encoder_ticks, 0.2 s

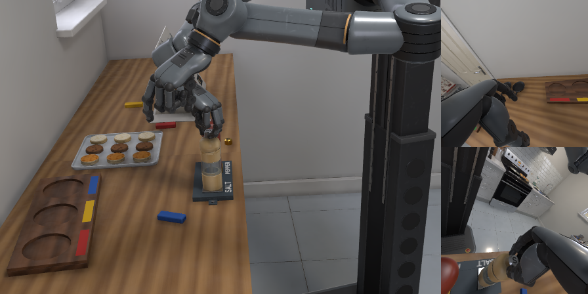R joints 58 37 -69 95 101 -68 -68, 461 18 1034, 0 0 -100, -60 80 0, 17, tips 15 30 123, 25 65 125, 6 62 123, -13 40 63. L joints 25 77 -25 117 51 -69 72, 601 337 1221, 7 -19 -98, -91 -42 2, 46, tips 17 -4 124, 27 -88 125, 6 -44 75, -13 -40 66. Torso joints 868. Base. Camera 751 1391 1610, -21 -89 -41, -97 25 -6
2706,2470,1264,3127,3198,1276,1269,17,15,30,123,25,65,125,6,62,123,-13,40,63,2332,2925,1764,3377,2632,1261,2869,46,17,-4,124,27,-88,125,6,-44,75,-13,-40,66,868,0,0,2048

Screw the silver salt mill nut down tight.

2656,2554,1248,3257,3044,1450,1594,1,21,60,110,24,47,118,6,49,117,-13,40,62,2333,2925,1763,3376,2631,1260,2869,46,17,-3,124,27,-88,125,6,-44,75,-13,-40,67,868,0,0,2048
